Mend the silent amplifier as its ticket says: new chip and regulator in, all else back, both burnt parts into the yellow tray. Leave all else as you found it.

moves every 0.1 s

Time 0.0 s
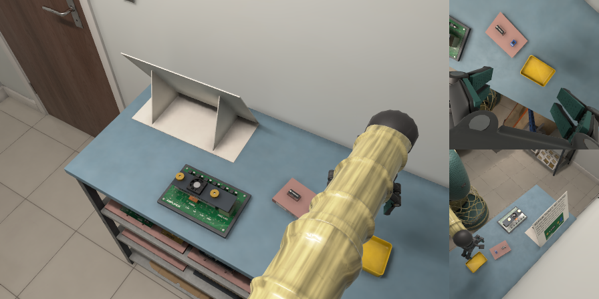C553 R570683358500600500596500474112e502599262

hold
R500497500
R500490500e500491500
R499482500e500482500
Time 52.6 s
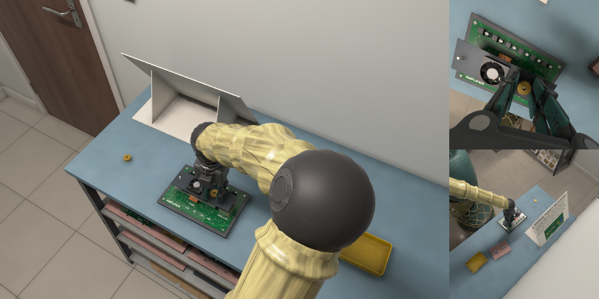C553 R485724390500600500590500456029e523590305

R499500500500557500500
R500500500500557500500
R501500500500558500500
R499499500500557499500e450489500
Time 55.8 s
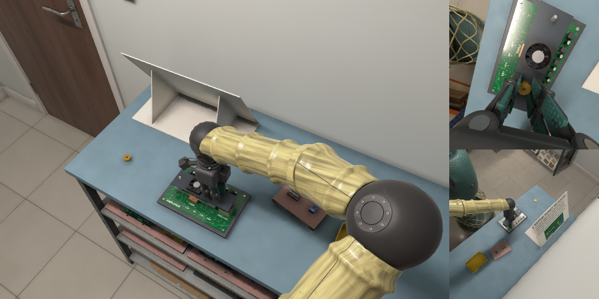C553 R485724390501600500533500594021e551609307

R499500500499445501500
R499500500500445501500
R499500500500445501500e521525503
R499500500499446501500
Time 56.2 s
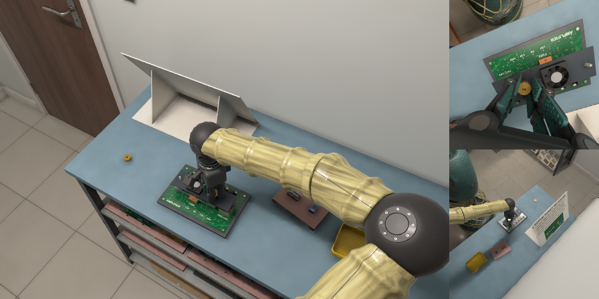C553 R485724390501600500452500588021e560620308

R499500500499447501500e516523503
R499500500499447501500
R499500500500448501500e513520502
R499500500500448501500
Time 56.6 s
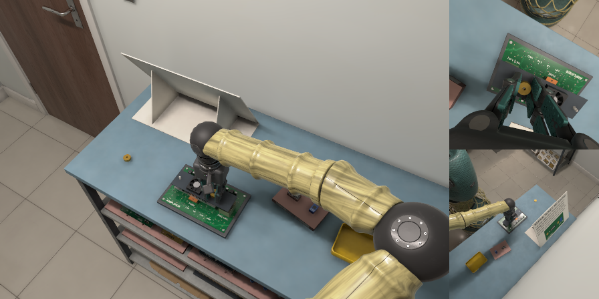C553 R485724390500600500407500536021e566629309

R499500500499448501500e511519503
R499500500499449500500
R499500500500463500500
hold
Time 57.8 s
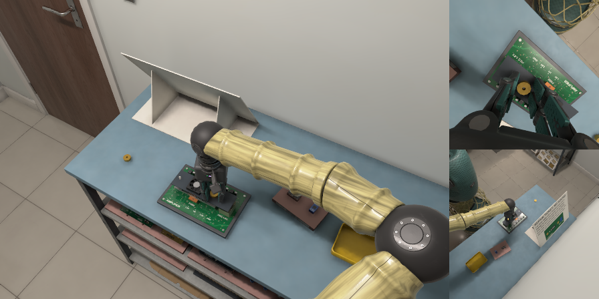C553 R485724390500600500403500523029e568632310

R500499500501553500500e490483497
R500499500501553499500
R499500499500552499500e488482498
R499500500500553500500
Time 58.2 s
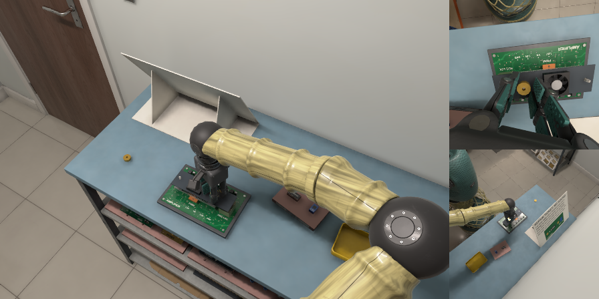C553 R485724390500600500448500586029e563623308

R500500500500554500500
R500499500500554500500e483477496
R499499500500554499500e482479497
R500500500500555499500
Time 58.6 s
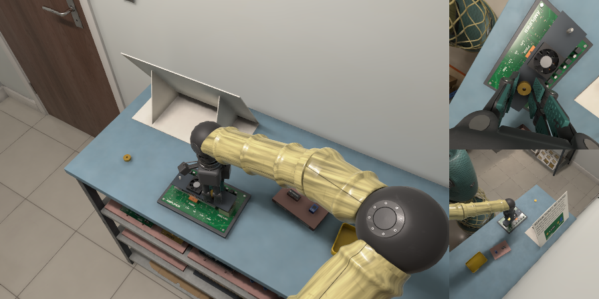C553 R485724390500600500528500596029e555614307

R500500500501557500500e476474496
R499499500501558500500
R500499499500557499500e469473497
R500500500500557499500
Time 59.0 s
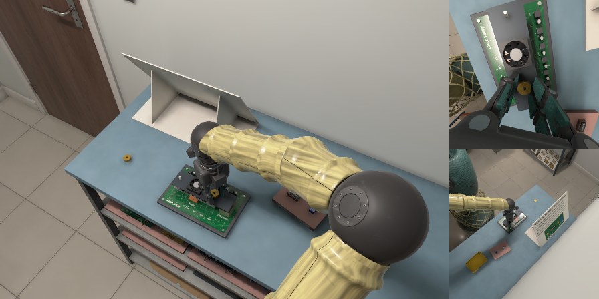C553 R485724390500600500591500541029e543602306

R499500500500558500500e463473496
R499499500500558500500
R500499500500558499500e457475497
R500500500500558499500
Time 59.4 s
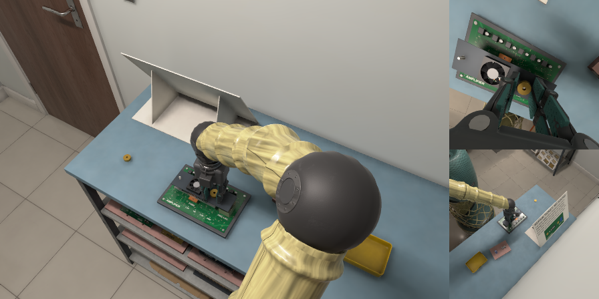C553 R485724390500600500590500456029e526591305

R499500500501557500500e453479498
R500499500501557499500
R500499499500558499500e450485499
R499499500500558500500
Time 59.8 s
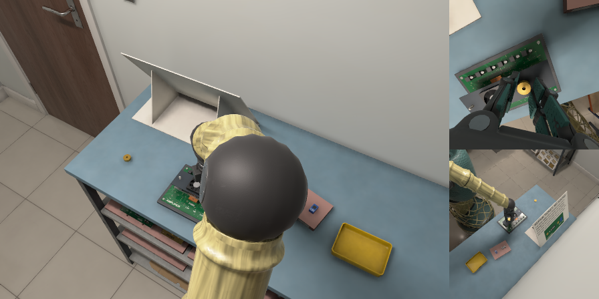C553 R485724390500600500523500403029e504583305

R500500500500558500500
R500500500500558499500e447493501
R499500500500557499500
R500500500500550500500
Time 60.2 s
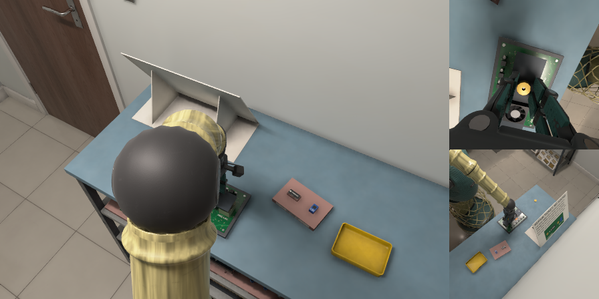C553 R485724390500600500449500414029e482580306

R500499500500528500500
R500500500500508500500
hold
hold
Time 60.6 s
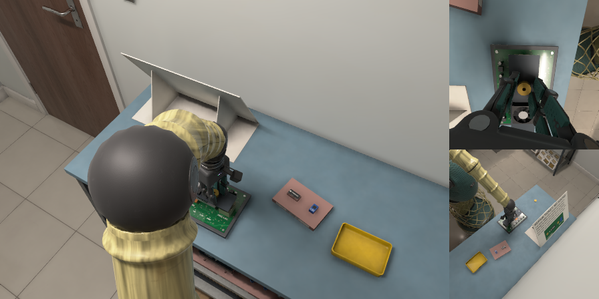C553 R485724390500600500429500429029e475580306

R499499500500498500490
R499499499500493500500
R500500499500474500500e524499498
R500500499500455500500
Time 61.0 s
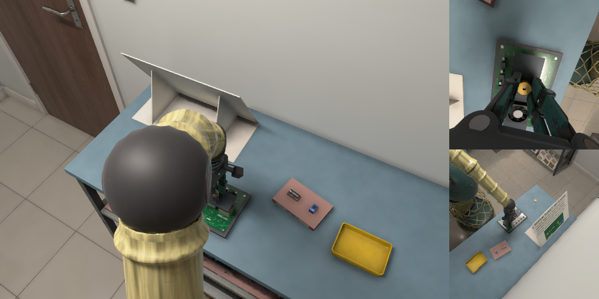C553 R485724390500600500451500413023e479580306

R500500499500446501500e551503499
R500500499500445501500e555506499
R499500499499445501500
R499500500499445501500e553513501
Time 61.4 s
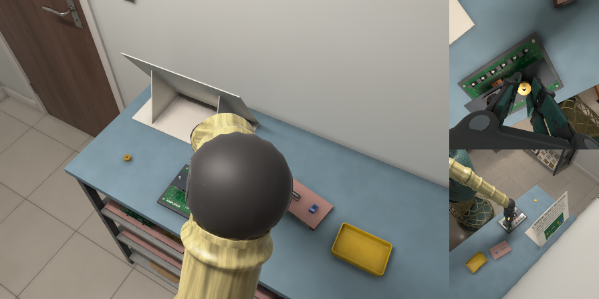C553 R485724390501600500531500405021e500582305

R499500500500445501500
R499500499500445501500e552518501
R499500500499445501500
R499500500499445501500e550523503
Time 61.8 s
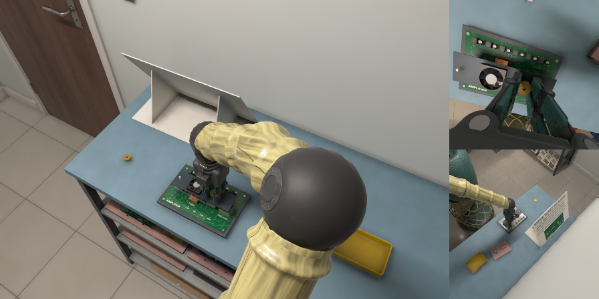C553 R485724390501600500587499450021e521589305

R499500500500445501500
R499500500500445501500e545527503
R499500500499445501500
R499500500499446501500
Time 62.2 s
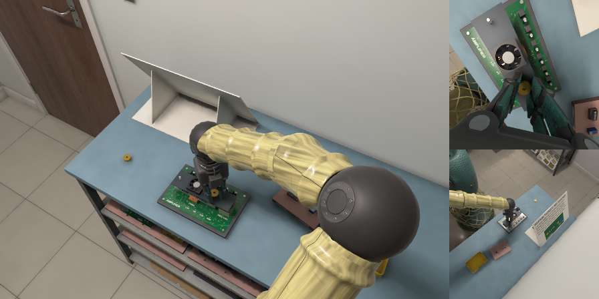C553 R485724390501600500592499540021e539599306

R499500500499446501500e535528503
R499500500499445501500
R499500500499446501500e530528503
R499500500500445501500
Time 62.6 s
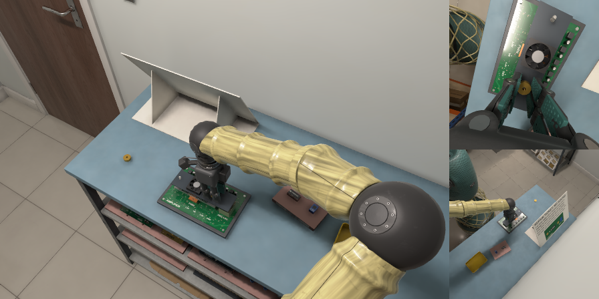C553 R485724390501600500533500594021e552611307

R499500500500445501500
R499500500499446501500e521525503
R499500500499446501500
R499500500499445501500e518524503
